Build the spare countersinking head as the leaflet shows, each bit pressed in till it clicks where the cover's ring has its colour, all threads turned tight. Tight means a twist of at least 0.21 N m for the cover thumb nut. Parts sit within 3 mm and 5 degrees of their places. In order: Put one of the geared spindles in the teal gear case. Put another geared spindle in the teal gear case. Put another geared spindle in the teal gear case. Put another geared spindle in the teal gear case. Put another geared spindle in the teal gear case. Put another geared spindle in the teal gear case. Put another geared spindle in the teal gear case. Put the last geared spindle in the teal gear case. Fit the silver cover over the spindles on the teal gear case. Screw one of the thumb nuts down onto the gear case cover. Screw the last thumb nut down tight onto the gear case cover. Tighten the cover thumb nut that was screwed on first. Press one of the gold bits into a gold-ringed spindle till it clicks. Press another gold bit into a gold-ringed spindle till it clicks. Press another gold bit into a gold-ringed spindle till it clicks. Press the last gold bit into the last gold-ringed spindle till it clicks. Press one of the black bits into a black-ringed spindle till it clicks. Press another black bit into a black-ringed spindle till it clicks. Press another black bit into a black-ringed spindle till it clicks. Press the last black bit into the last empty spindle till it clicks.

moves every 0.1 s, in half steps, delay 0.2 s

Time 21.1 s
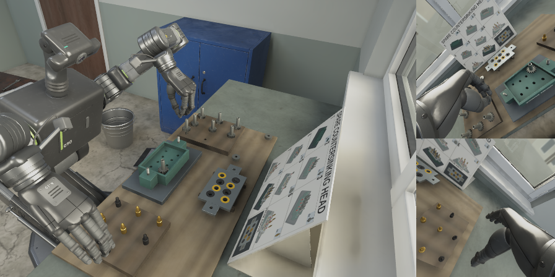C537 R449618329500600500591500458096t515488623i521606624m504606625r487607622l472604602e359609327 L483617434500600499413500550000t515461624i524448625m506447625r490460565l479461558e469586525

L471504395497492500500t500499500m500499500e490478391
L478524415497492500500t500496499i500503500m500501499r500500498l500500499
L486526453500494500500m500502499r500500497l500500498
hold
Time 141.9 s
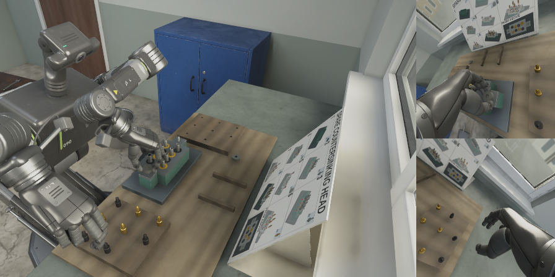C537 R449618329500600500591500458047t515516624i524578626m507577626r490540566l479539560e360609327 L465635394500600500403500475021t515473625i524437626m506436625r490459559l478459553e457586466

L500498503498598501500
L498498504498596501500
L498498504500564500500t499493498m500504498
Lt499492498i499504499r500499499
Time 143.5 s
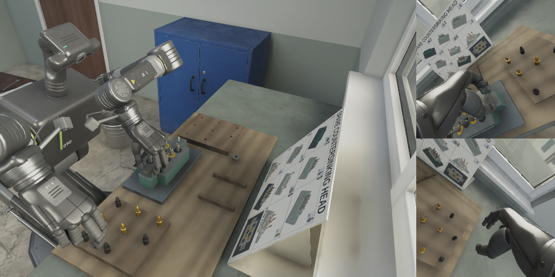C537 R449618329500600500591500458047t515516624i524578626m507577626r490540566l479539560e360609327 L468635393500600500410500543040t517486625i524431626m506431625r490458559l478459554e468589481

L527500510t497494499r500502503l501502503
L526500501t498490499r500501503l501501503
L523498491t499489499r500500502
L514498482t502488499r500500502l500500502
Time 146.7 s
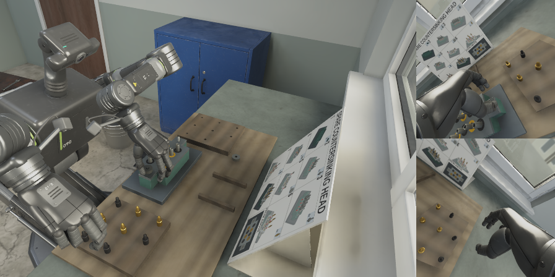C537 R449618329500600500591500458047t515516624i524578626m507577626r490540566l479539560e360609327 L469636391500600500409500542045t525484625i524425626m506424625r490460566l478461560e468589480

L525498511t491498500
L524498500t492494500
L520498490t494490500
L514498482t497488500
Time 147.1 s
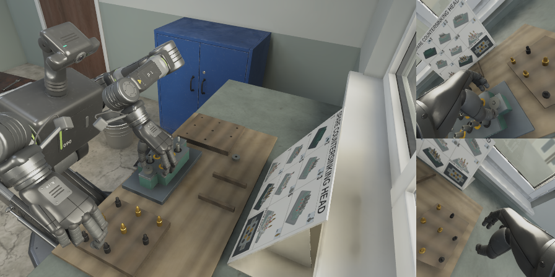C537 R449618329500600500591500458047t515516624i524578626m507577626r490540566l479539560e360609327 L474636394500600500409500542055t514494624i524425626m506424625r490460566l478461560e469590483

L506498478t502487500
L496498478t506488500
L485498479t508491500
L481498484t510496500
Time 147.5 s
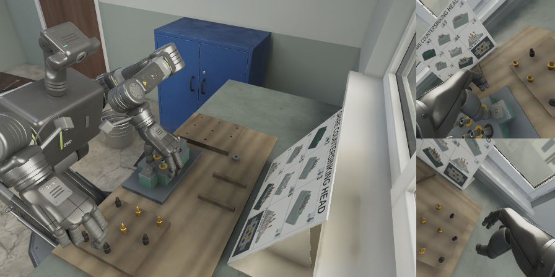C537 R449618329500600500591500458047t515516624i524578626m507577626r490540566l479539560e360609327 L476636391500600500409500542045t506484624i524425626m506424625r490460566l478461560e469591480

Lt510501500
Lt508505501
Lt506507501
Lt503509501
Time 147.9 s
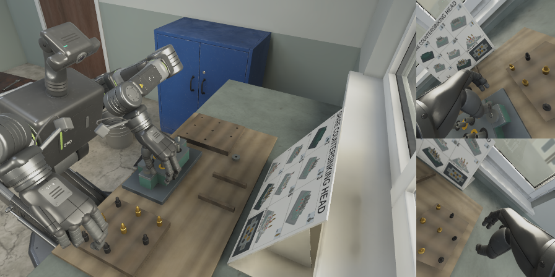C537 R449618329500600500591500458047t515516624i524578626m507577626r490540566l479539560e360609327 L474636388500600500409500542034t515474623i524425626m506424625r490460566l478461560e468591477

Lt502510501
L492500503t500511501
L484500505t498511501
L476498508t497511501
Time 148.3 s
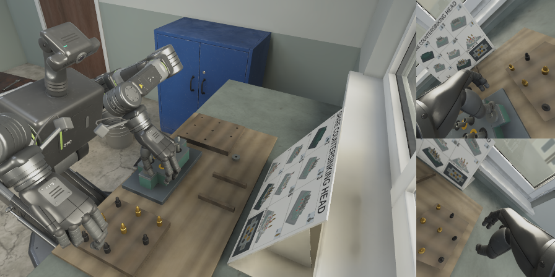C537 R449618329500600500591500458047t515516624i524578626m507577626r490540566l479539560e360609327 L474636388500600500409500542038t520477623i524425626m506424625r490460566l478461560e468591477

L473498514t495513501
L476500522t493514501
L487500529t491513501e502492516
L496498532t490508500
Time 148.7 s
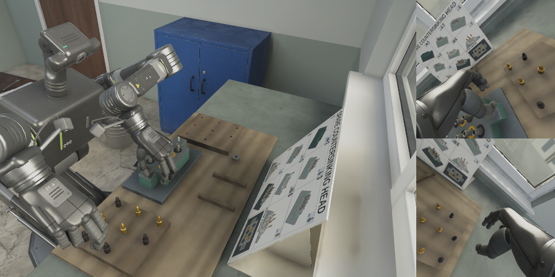C537 R449618328500600501591500458047t515516624i524578626m507577626r490540566l479539560e360609327 L471636389500600500409500542042t522481624i524425626m506424625r490460566l478461560e467590478

L508498529t491502499
L515498521t494497499
L520498510t500493500
L521498502t503492500
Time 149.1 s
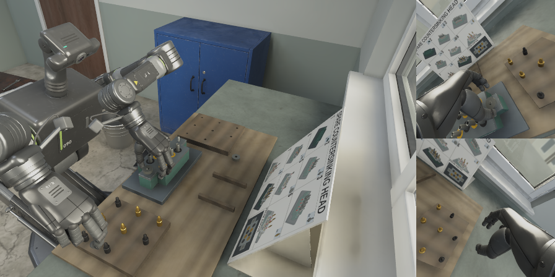C537 R449618329500600500591500458047t515516624i524578626m507577626r490540566l479539560e360609327 L471636394500600500409500542052t512492624i524425626m506424625r490460566l478461560e469590482

L521498495t504492500
L518498487t505491500
L509498479t506490500
L500498476t507490500
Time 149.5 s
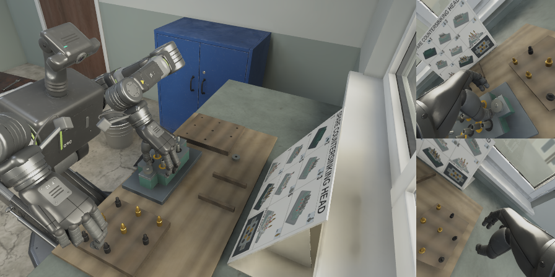C537 R449618329500600500591500458047t515516624i524578626m507577626r490540566l479539560e360609327 L475636394500600500409500542048t510487624i524425626m506424625r490460566l478461560e469591482

L488498477t508493500
L477498482t508497501
L471498491t507502501
L471498501t505505501
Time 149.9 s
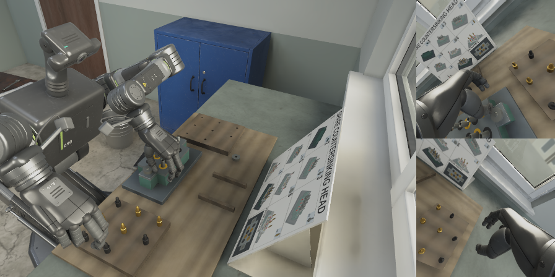C537 R449618329500600500591500458047t515516624i524578626m507577626r490540566l479539560e360609327 L475636389500600500409500542035t514475623i524425626m506424625r490460566l478461560e468591478

L474498512t503508501
L477498519t500510501e496490505
L484498526t497513501
L495500531t493514501
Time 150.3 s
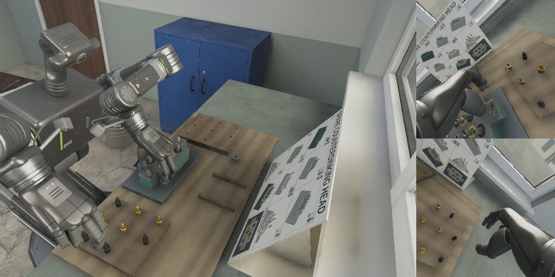C537 R449618329500600500591500458047t515516624i524578626m507577626r490540566l479539560e360609327 L471636389500600500409500542033t523472623i524425626m506424625r490460566l478461560e467590478

L507500530t491514501
L517500527t487509500
L525498517
L526498506t489495500
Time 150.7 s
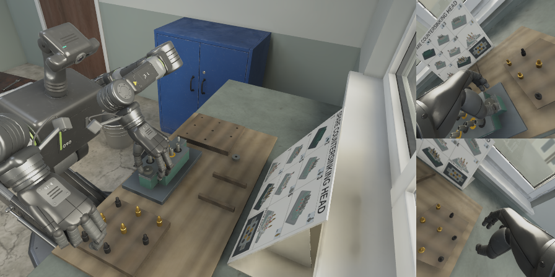C537 R449618329500600500591500458047t515516624i524578626m507577626r490540566l479539560e360609327 L470636393500600500409500542051t523490625i524425626m506424625r490460566l478461560e469590482

L523498494t494492500
L517498485t497491500
L506498481t501492500
L499498478t504493500
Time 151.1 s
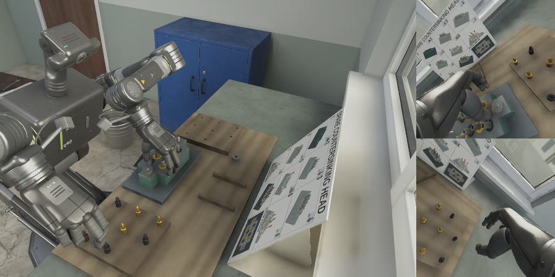C537 R449618329500600500591500458047t515516624i524578626m507577626r490540566l479539560e360609327 L475636394500600500409500542048t509488624i524425626m506424625r490460566l478461560e469591482

L488498479t507495500
L480498482t508498500
L473498490t509501501
L470498500t509505501
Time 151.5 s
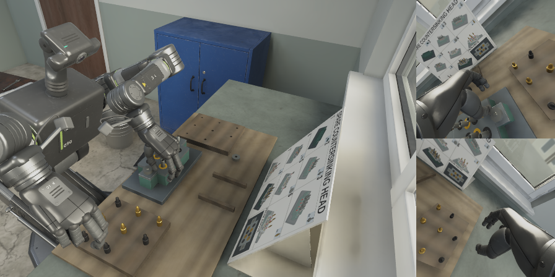C537 R449618329500600500591500458047t515516624i524578626m507577626r490540566l479539560e360609327 L475636390500600500409500542037t508477623i524425626m506424625r490460566l478461560e468592478

L471500511t508509502e494490502
L475500520t505513502
L484498529t501516503
L492498530t496517502
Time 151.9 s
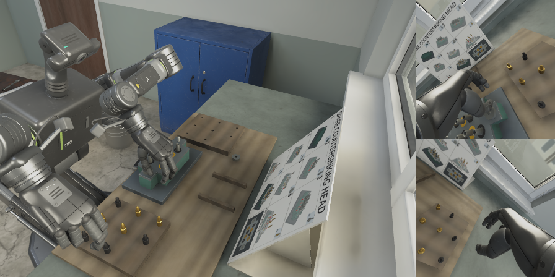C537 R449618328500600500591500458047t515516624i524578626m507577626r490540566l479539560e360609327 L471636389500600500409500542031t521471623i524425626m506424625r490460566l478461560e467590478

L498500524t493515501
hold
Lt491502500
Lt492498500
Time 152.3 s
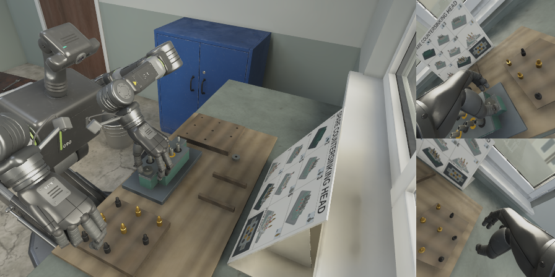C537 R449618329500600500591500458047t515516624i524578626m507577626r490540566l479539560e360609327 L469636393500600500409500542050t521489625i524425626m506424625r490460566l478461560e468589481

Lt493496499
Lt495494499
Lt498492499
L501496504t499492499
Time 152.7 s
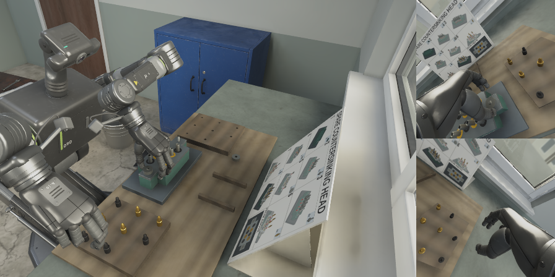C537 R449618329500600500591500458047t515516624i524578626m507577626r490540566l479539560e360609327 L469636393500600500409500542051t513490625i524425626m506424625r490460566l478461560e468589481

Lt500491500
Lt501490500
Lt501489499
Lt501488499
Lt501488499
L510496503t502487499
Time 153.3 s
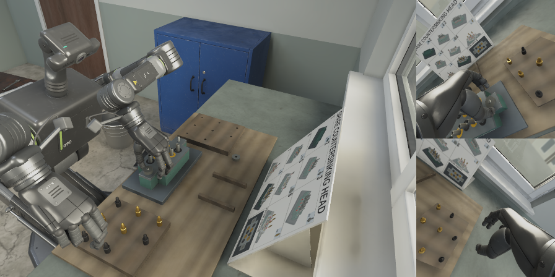C537 R449618329500600500591500458047t515516624i524578626m507577626r490540566l479539560e360609327 L469636393500600500409500542047t513487625i524425626m506424625r490460566l478461560e468589481

L519496509t502486499
L527496510t502485498
L532496507t501483498
L532496497t502482498
L528496487t504480497
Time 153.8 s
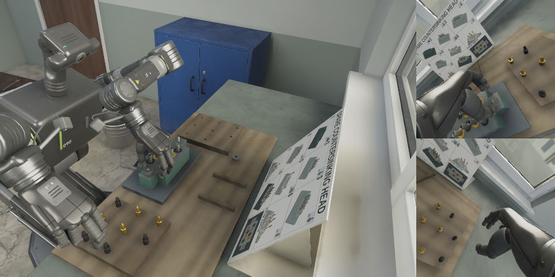C537 R449618329500600500591500458047t515516624i524578626m507577626r490540566l479539560e360609327 L471636394500600500410500543049t513488625i524425626m506424625r490460566l478461560e469590482

L515498479t507485498
L502498479t502501500
L491496481t499510502
L487496485t499512502
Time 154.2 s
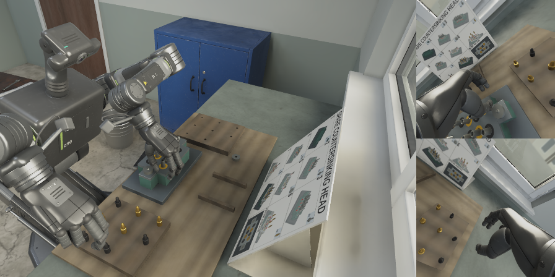C537 R449618328500600501591500458047t515516624i524578626m507577626r490540566l479539560e360609327 L476636391500600500409499542030t516469622i524425626m506424625r490460566l478461560e469591480

L481498491t499508501
L476498498t500507501
L472498506t501508501
L472498516t501512502e494488502
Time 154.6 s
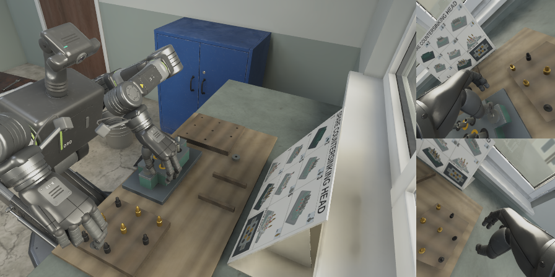C537 R449618329500600500591500458047t515516624i524578626m507577626r490540566l479539560e360609327 L474635388500600500409500542035t514474623i524425626m506424625r490460566l478461560e468591477

L476498522t502516502
L483498527t502522503
L486498525t500528503
Lt497533504
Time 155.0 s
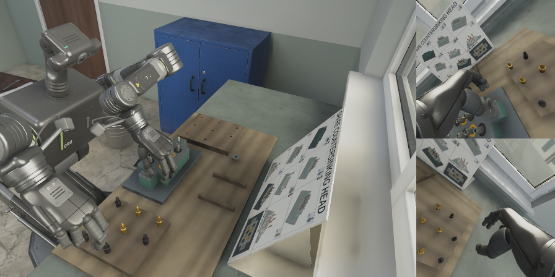C537 R449618329500600500591500458047t515516624i524578626m507577626r490540566l479539560e360609327 L472636390501600500409501542025t517464621i524425626m506424625r490460566l478461560e467589479

L485498513t494538503
Lt492542503
Lt490545502
L481498511t488546501i500502500m500502500
L472500516t487547500
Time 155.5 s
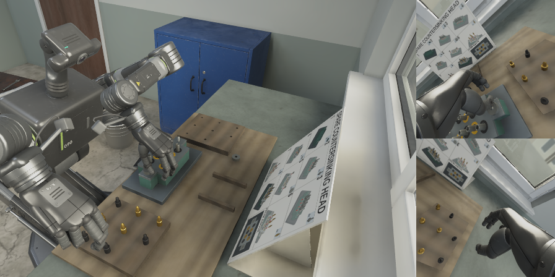C537 R449618328500600500591500458047t515516624i524578626m507577626r490540566l479539560e360609327 L472635391501600499409501541024t522464621i524425626m506424625r490460566l478461560e468589480

L462500520t486547500
L456502524t485548500
L454502526502496503500t485550501
L459502522502468503500t484551501
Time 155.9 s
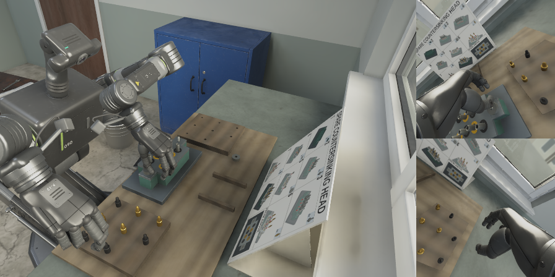C537 R449618328500600501591500458047t515516624i524578626m507577626r490540566l479539560e360609327 L471635392501600499409502541019t521460621i524426626m506426625r490460566l478461560e468589481

L465502520504440502500
L472502516504422502500t483552501e452488431
L475502513502418503500t482551502e450494428
L475502510502418503500t481550502e451502429
